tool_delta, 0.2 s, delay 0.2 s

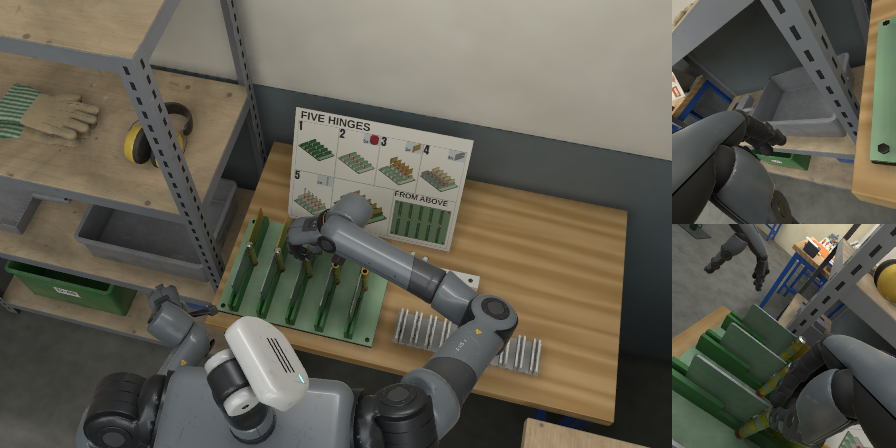R -112 1409 742, 0 100 0, -97 0 26, 0, tips 17 38 122, 24 55 124, 6 55 124, -13 41 60. L -409 1480 626, 0 100 0, 48 0 -88, 96, tips 17 13 122, 29 -106 123, 6 -107 125, -18 -107 121. Base. Camera 1537, -3 86 50, 100 3 0

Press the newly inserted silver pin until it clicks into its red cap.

R501500495500500500501t500499500i500502500m500501500r500500500 L500500500 B500500500
